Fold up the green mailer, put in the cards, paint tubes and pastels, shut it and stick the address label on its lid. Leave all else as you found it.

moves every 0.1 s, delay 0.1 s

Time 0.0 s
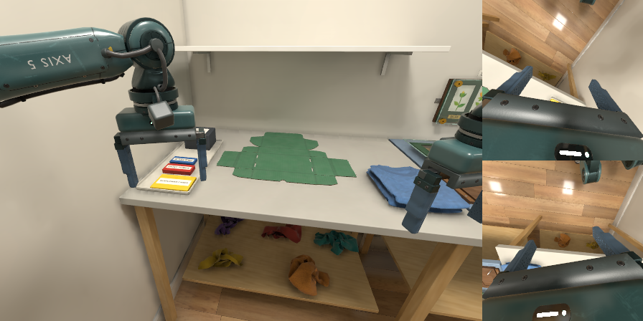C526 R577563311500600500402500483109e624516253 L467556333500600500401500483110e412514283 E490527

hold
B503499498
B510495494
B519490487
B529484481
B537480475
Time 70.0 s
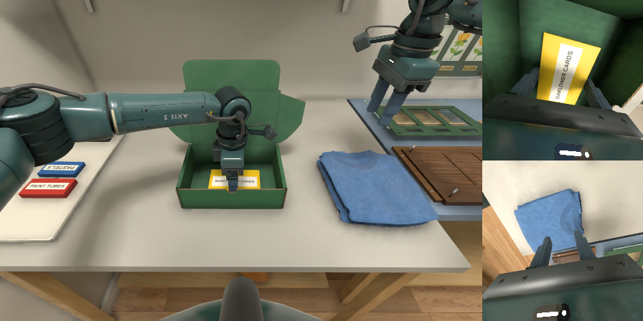C541 R574566351500600500500500600044e608519284 L495608344500600500499500400087e430542308 E500542

hold
L500489500
L500471499
L500457499
L500453499
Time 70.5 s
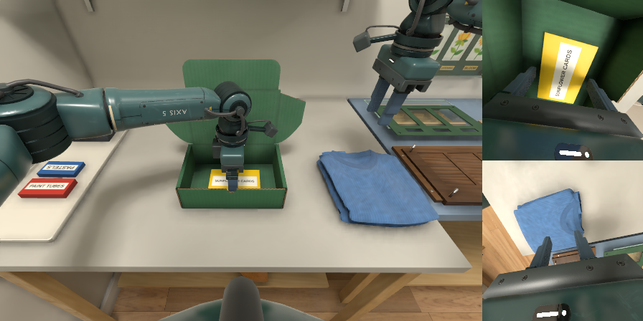C541 R574566351500600500500500600044e608519284 L495600343500600500499500400098e429537308 E500542

L487462499500500501497
L465476497
L450485496499500500497
L445489496
L446491496500500500497
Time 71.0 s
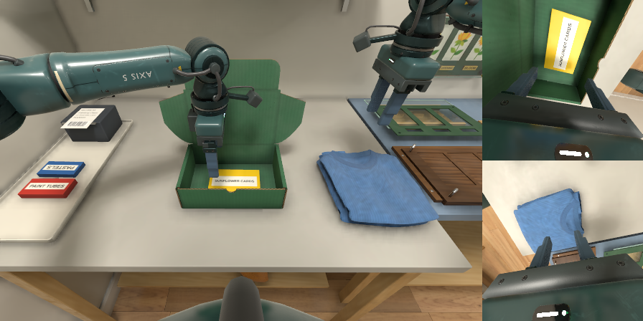C541 R574566351500600500500500600044e608519284 L482585342500600500499500400092e417531304 E500542

L445492497e459495478
L444492497500500500497
L444494497
L445495497499500500497
L445497498
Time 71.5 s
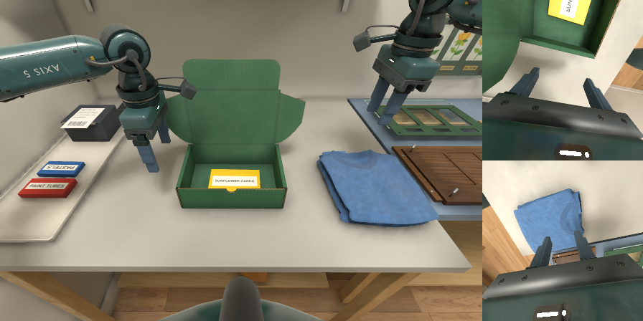C541 R574566351500600500500500600044e608519284 L449581340501600501499501400083e391531289 E500542

L445498498500500501497
L445500498
L445502498500500501497
L445504498e482501475
L445506498500499500497
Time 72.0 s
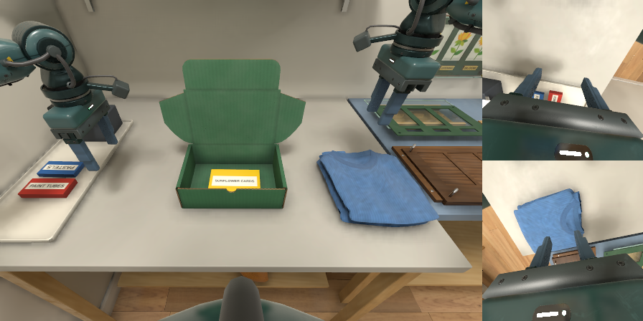C541 R574566351500600500500500600044e608519284 L422580339500600500499500400077e380533277 E500542

L445508499
L446513499500500500497
L448517500
L452525500500500501497
L458534500
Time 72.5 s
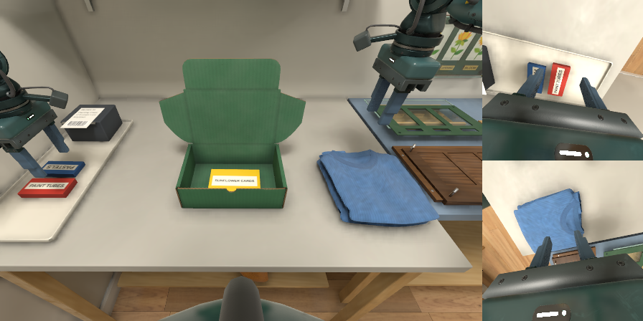C541 R574565351500600500500500600044e608519284 L389587339501600500499500400068e372537265 E500542

L471530499500500501496
L487514499
hold
hold
hold
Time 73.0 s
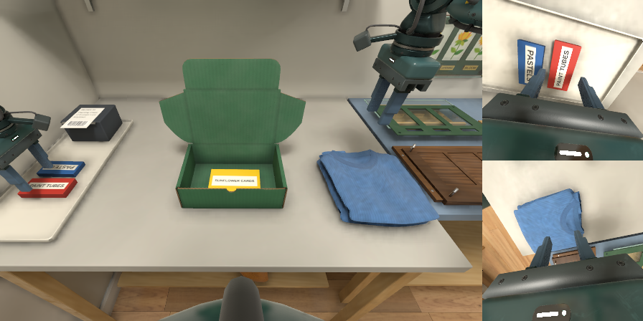C541 R574565351500600500500500600044e608519284 L379597338500600500499500400064e371539264 E500542

L499511500500500500497
L498521500
L498524500
L499521500
L500513500
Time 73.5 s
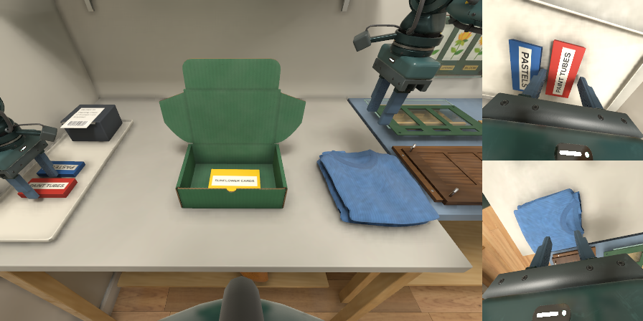C541 R574565351500600500500500600044e608519284 L378606339500600500499500400061e372542264 E500542

hold
hold
L500499500500500500497
hold
L500500500500500500497
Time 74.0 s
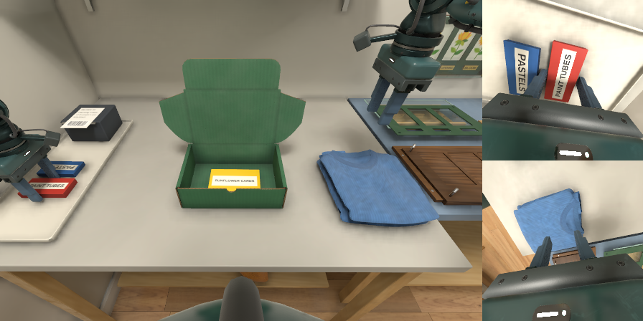C541 R574565351500600500500500600044e608519284 L378607339500600500499500400058e372542264 E500542

hold
L500500500500500500497
hold
L500500500500500500497
hold
L500500500500500500497
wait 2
L500486500500500500497
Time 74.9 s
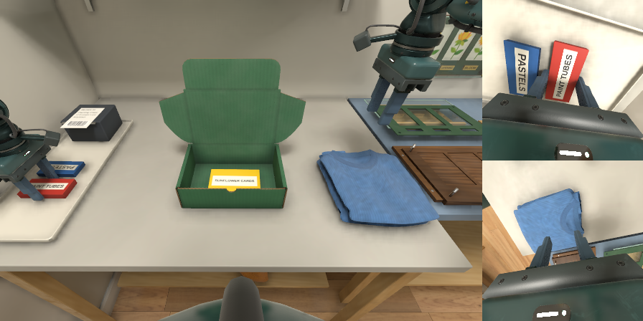C541 R574565351500600500500500600044e608519284 L378607339500600500499500400051e372542264 E500542

L503470500
L514460499e500486498
L527458497
L540464496
L548473496
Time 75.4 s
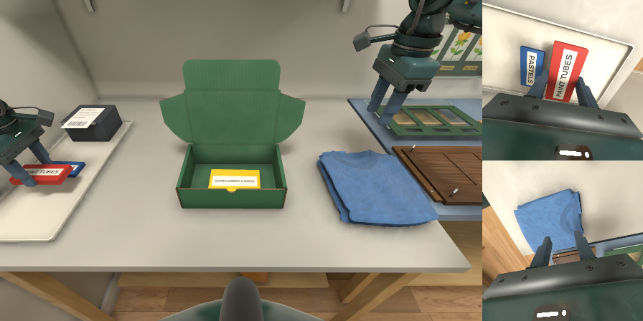C541 R574566351500600500500500600044e608519284 L386590338500600500499500400051e372537264 E500542

L553481496
L556486497
L556491498
L556494499e514492522
L556497499e517491524
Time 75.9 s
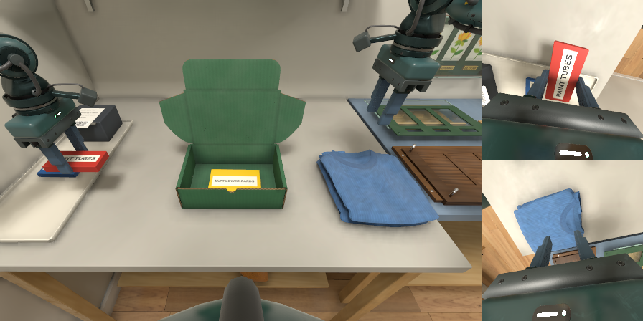C541 R574566351500600500500500600044e608519284 L416582336499600500499500400051e377533274 E500542

L557498500
L557500501
L556501502500500499500
L556502504
L557503505
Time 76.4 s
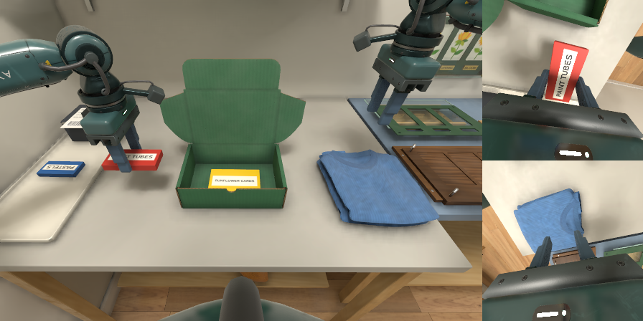C541 R574565351500600500500500600044e608519284 L447581336500600500499500400051e392531290 E500542

L557505505e538497528
L556506506e541497526
L555506508e545498524
L555507509
L555507509
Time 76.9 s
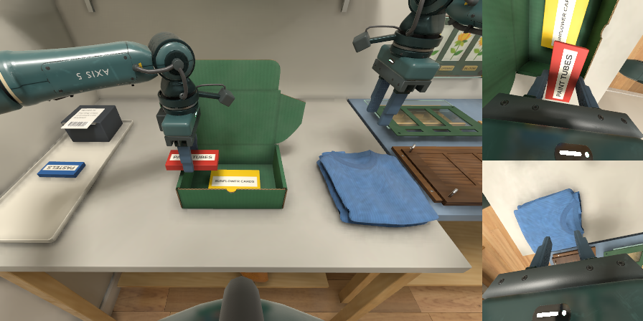C541 R574566351500600500500500600044e608519284 L475584339500600500499500400051e410530301 E500542

L551507509
L532504506
hold
hold
L499500500
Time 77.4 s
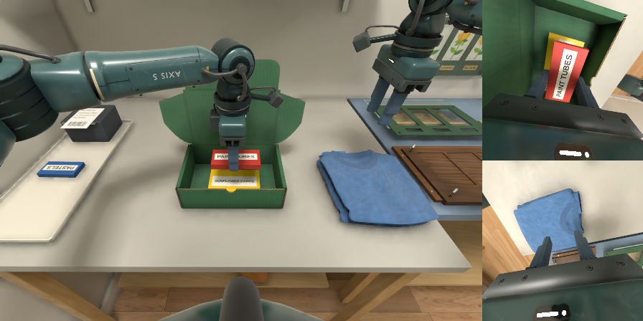C541 R574566351500600500500500600044e608519284 L496587343500600500499500400051e429531307 E500542

L500503500
L500515501
L499529502
L499536502
L500534502
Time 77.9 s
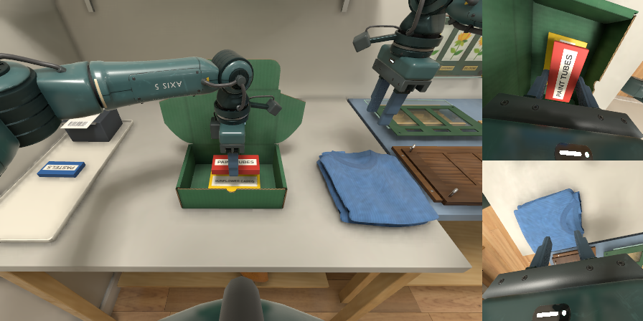C541 R574566351500600500500500600044e608519284 L495595343500600500499500400051e429537308 E500542

L500524502
L500514501
L500506500
L500501500500500500513
hold
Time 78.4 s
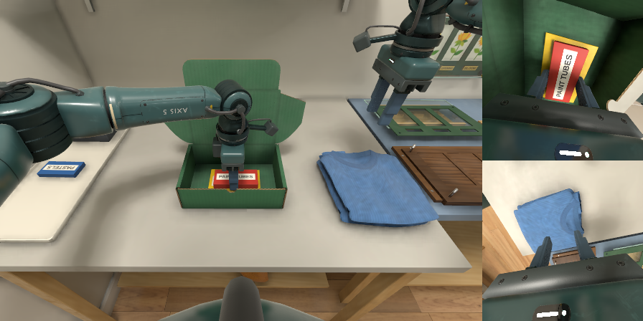C541 R574566351500600500500500600044e608519284 L495605344500600500499500400051e430540308 E500542

hold
hold
L500497500
L500484499
L500470499
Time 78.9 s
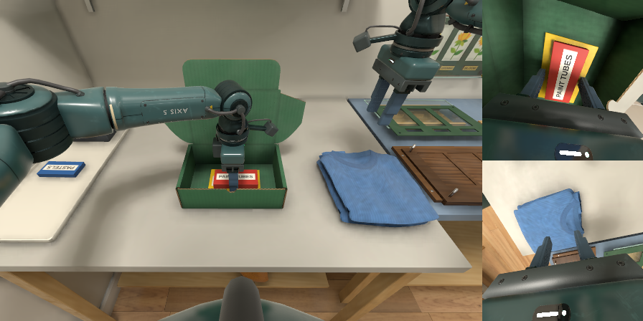C541 R574566351500600500500500600044e608519284 L495604344500600500499500400065e430539308 E500542

L500463499
L496465499500500500497
L476474498
L455483498
L444488499
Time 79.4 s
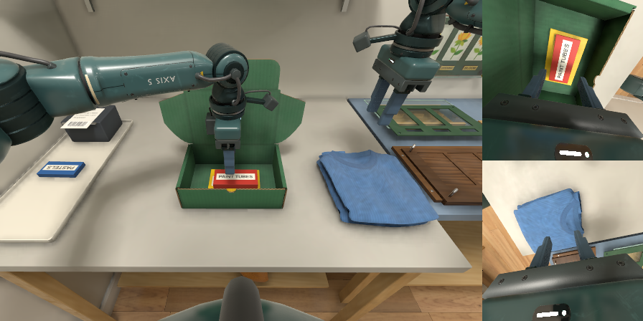C541 R573566351500600500500500600044e608519284 L488587343500600501499501400062e420532305 E500542

L443490499
L443491500e458494479
L443492502
L444494503
L444495504500501501500
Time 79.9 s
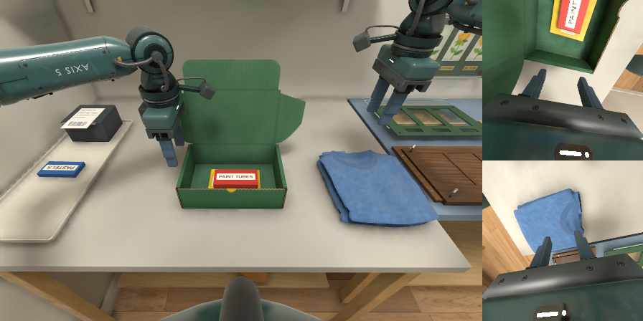C541 R574566351500600500500500600044e608519284 L457582343500600500499500400062e397530294 E500542

L443496506
L443498507
L444500507
L443501508
L444503510
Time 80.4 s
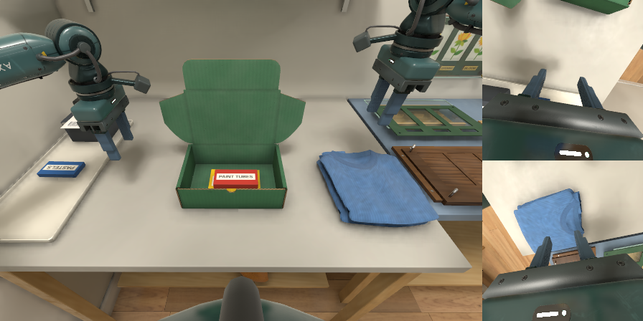C541 R574566351500600500500500600044e608519284 L426580347500600500498500400062e384533283 E500542

L444506510500500500500
L445508510e492502490
L445511511e496502496
L447515512e499506500
L449521512e502509504
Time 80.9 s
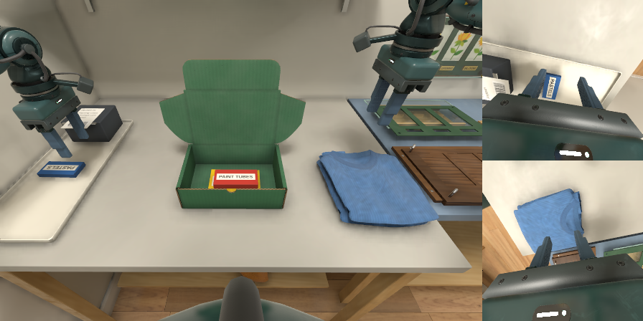C541 R574566351500600500500500600044e608519284 L398584352501600500498500400062e381534279 E500542

L455529511e504510506
L464535508
L479524505
L494509502
hold
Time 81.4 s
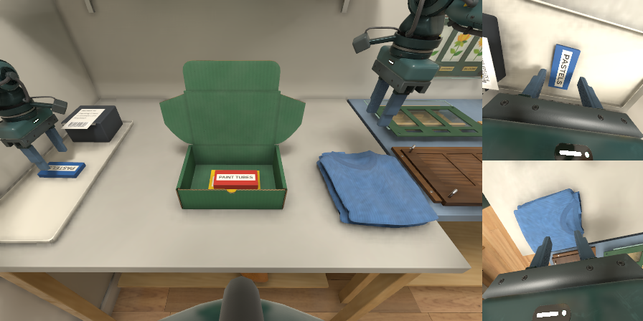C541 R574566351500600500500500600044e609519284 L376598357500600500498500400062e383540282 E500542

hold
L499511500500501500500
L497522500500502500500
L498524500
L500519500
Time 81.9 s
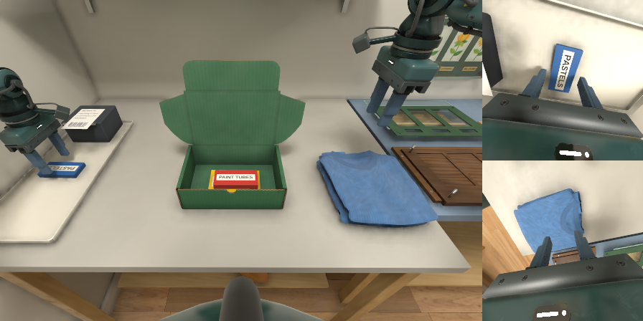C541 R574566351500600500500500600044e608519284 L376603357500600500497500400062e383542282 E500542

L500510500
hold
L500500500
L500500500500500500497
hold
L500500500500500500497
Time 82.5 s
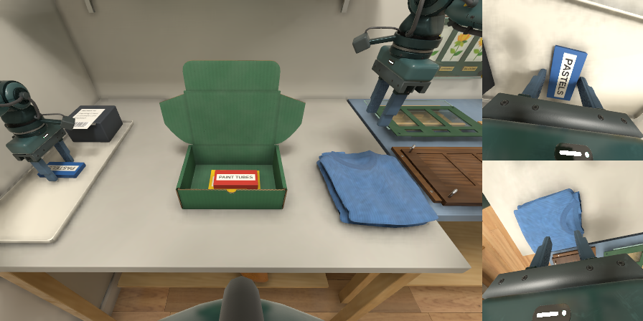C541 R574566351500600500500500600044e608519284 L376608357500600500497500400059e383544282 E500542

L501500500500500500497
L500500500500500500497
L500500500500500500497
L500500500500500500497
L500500500500500500497
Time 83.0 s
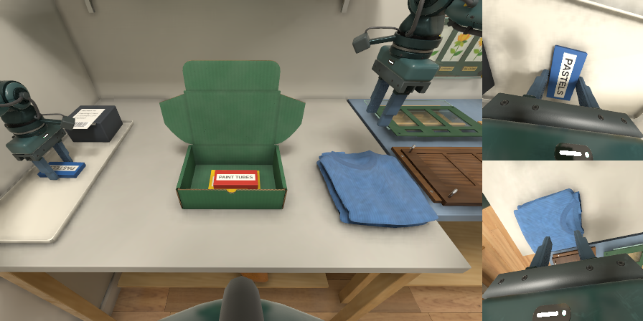C541 R574566351500600500500500600044e608519284 L376608357500600500496500400052e383544282 E500542

L500500500500500500497
L500500500500500500497
hold
hold
L500500500500500500497
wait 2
L500485500
L502470499
L514460496
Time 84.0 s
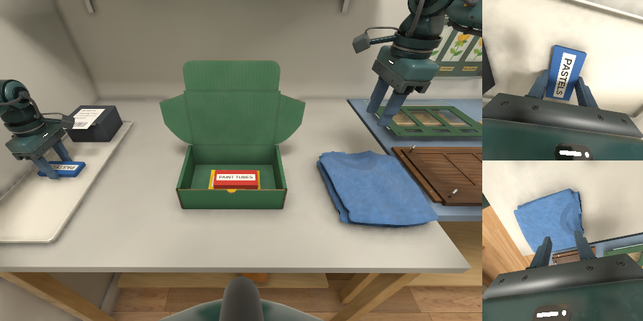C541 R574566351500600500500500600044e609519284 L376606357500600500496500400050e383543282 E500542

L528457492
L541463487
L548473483500499500500
L552482483
L554486484e501492500
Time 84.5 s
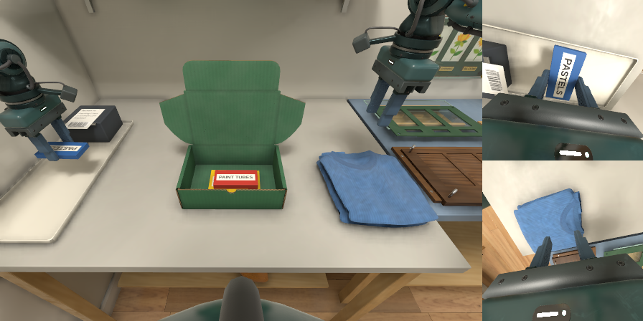C541 R574566351500600500500500600044e608519284 L392587351500600501497501400050e379536277 E500542

L556491485e505493506
L557494486e508494510
L558496488
L558498489499499499500
L559500491
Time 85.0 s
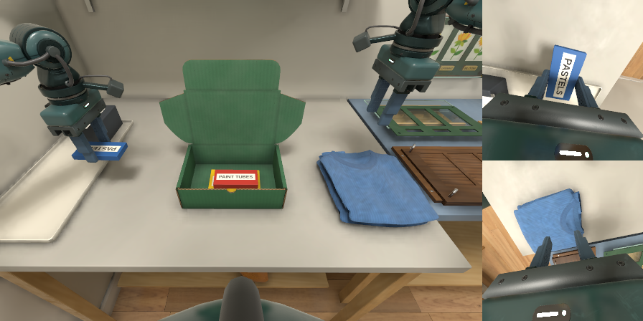C541 R574566351500600500500500600044e608519284 L426581343500600501497501400050e384532282 E500542

L558501493
L558502495500500500500
L559504496e532496526
L558505499e535496525
L558505501e540497525
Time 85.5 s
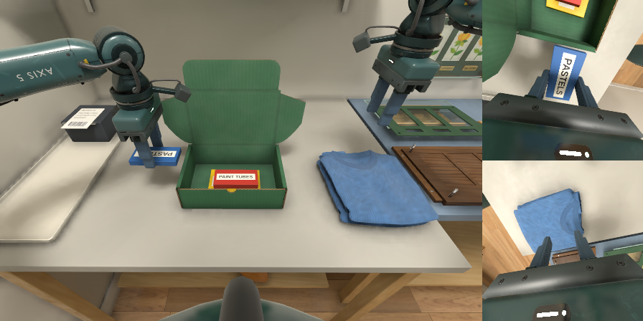C541 R574566351500600500500500600044e608519284 L455582339499600500498500400050e396531293 E500542

L558506503e543499523
L557507505500499499500
L557508507
L553508508
L533505506
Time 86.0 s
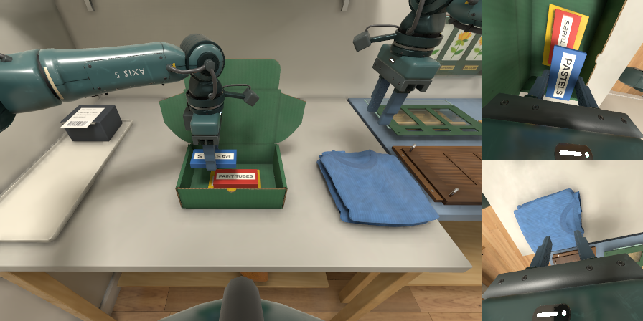C541 R574565351500600500500500600044e608519284 L487585341500600500499500400050e421530305 E500542

L511501503
L500500501
L499500500
hold
hold
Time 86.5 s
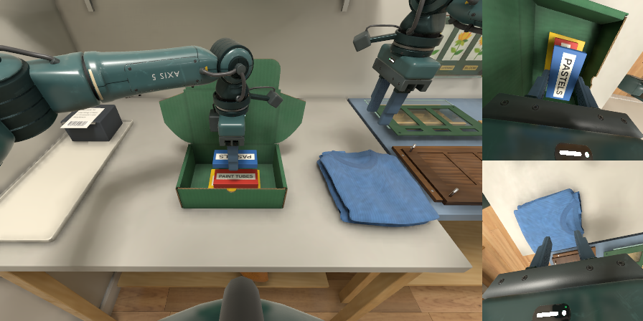C541 R574565351500600500500500600044e608519284 L495587343500600500499500400050e429531307 E500542

hold
L499499500
hold
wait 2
L500512501
L500524502
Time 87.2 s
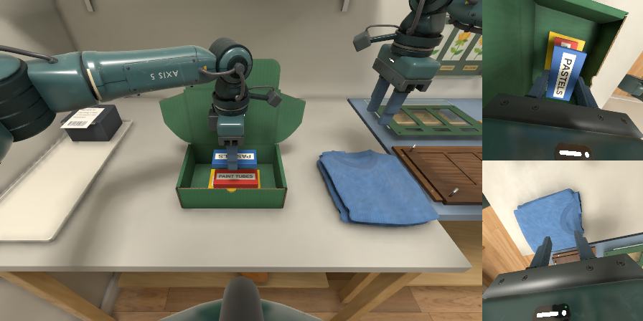C541 R574565351500600500500500600044e608519284 L495587343500600500499500400050e429532307 E500542

L500528502
L500525502
L500520501
L500513500
L500506500
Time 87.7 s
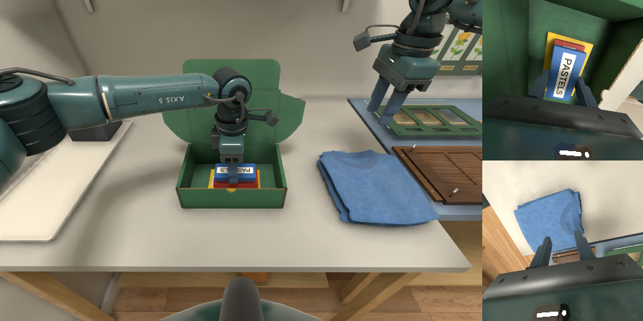C541 R574565351500600500500500600044e608519284 L495600344500600500499500400050e429538308 E500542

L500502500500500500513
hold
hold
hold
L500495500
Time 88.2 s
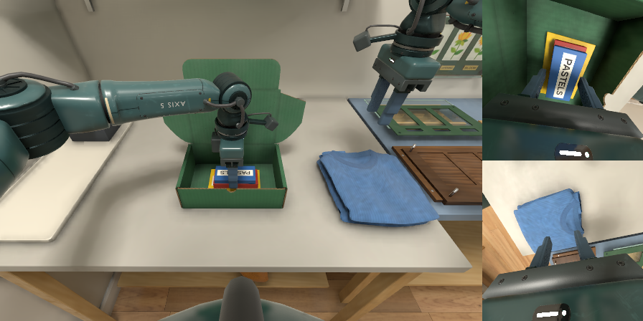C541 R574565351500600500500500600044e608519284 L495601344500600500499500400063e429539308 E500542

L500475499
L497456498500500500497
L479458497
L460471496
L453475496500500500497
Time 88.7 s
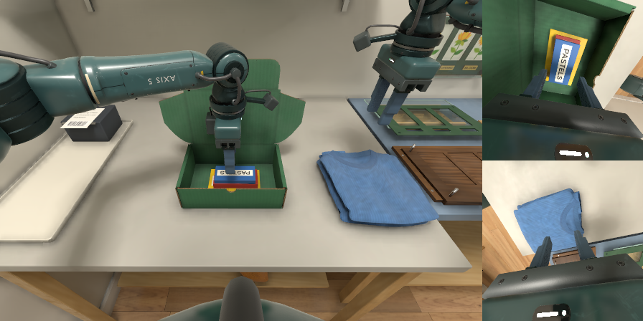C541 R573565351500600500500500600044e608519284 L489586343500600500499500400060e420531305 E500542

R496498500 L455472497
R480490503 L459468499500500501497e470484484
R461481506 L462465502e477482485
R452478508 L465462507499500500497
R451480509 L471459514
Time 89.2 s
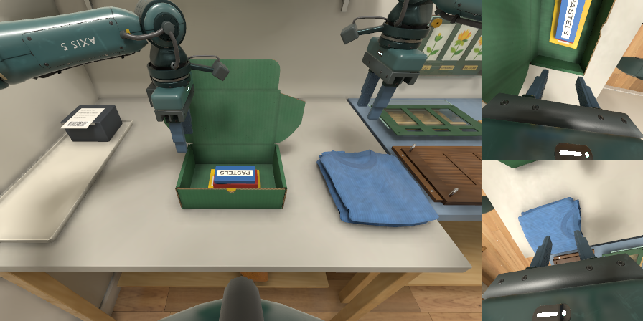C541 R565561352500600500500500600044e603517288 L468571342500600501499501400054e407524299 E500542

R451484511 L480463525500500500497
R450489514e456490519 L488470536500500501500
R452499516 L496485544500500501496
R456506518 L501499547
R472507512 L502504532
